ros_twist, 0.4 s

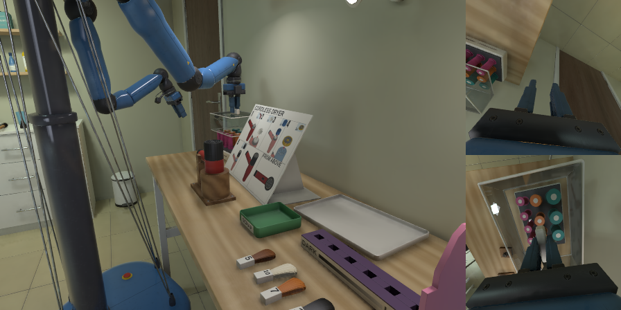R 617 -69 226, 0 0 -100, 97 -26 0, 15. L 514 237 193, 41 -9 -91, 7 100 -7, 30. Base. Camera -310 -1094 377, 64 72 -26, 74 -67 -3

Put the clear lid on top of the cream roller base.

right_twist: {linear: {x: 0.000, y: -0.001, z: -0.014}, angular: {x: 0.00, y: 0.01, z: 0.00}}
right_gripper: {position: 0.008}
left_twist: {linear: {x: 0.000, y: 0.000, z: 0.000}, angular: {x: 0.00, y: 0.00, z: 0.00}}
left_gripper: {position: 0.030}
cmd_vel: {linear: {x: 0.000, y: 0.000}, angular: {z: 0.000}}
